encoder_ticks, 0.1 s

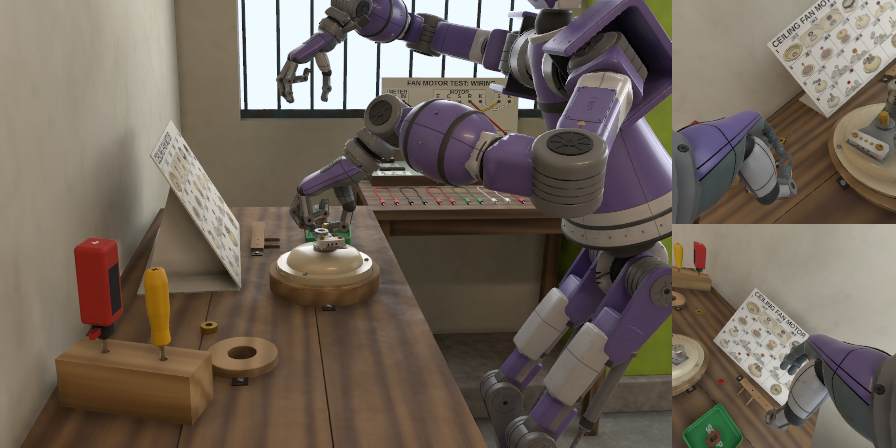R joints 124 64 -84 110 -100 71 -146, 524 -232 333, 0 0 -100, 97 26 1, 62, tips 15 8 124, 24 85 125, 6 85 125, -10 40 66. L joints 72 57 -54 117 43 -72 47, 520 207 157, 4 0 -100, -99 12 -4, 9, tips 18 -29 107, 18 -62 108, 6 -44 65, -10 -42 57. Torso joints 457. Base. Camera 587 1306 509, -8 -95 -29, -100 8 1
3456,2777,1093,3301,910,2861,382,62,15,8,124,24,85,125,6,85,125,-10,40,66,2864,2695,1435,3378,2535,1234,2586,9,18,-29,107,18,-62,108,6,-44,65,-10,-42,57,457,0,0,2048

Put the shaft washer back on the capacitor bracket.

3455,2777,1093,3301,910,2861,382,62,15,8,124,23,86,125,6,85,125,-10,40,67,2878,2581,1407,3405,2437,1094,2713,0,17,-32,105,19,-57,106,6,-44,65,-10,-42,57,457,0,0,2048
